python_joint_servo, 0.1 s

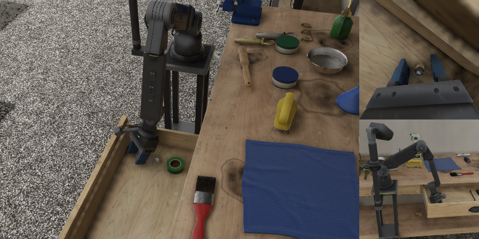R joints 4 54 108 84 -17 134, 413 -84 22, 31 -31 -90, -70 -71 0, 49. Camera 1212 266 1009, -70 -17 -69, -24 97 0
arm.servo_j([0.065, 0.936, 1.882, 1.474, -0.291, 2.334])
arm.gripper.move(0.049)

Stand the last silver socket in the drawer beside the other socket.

arm.servo_j([0.072, 0.908, 1.890, 1.530, -0.287, 2.270])
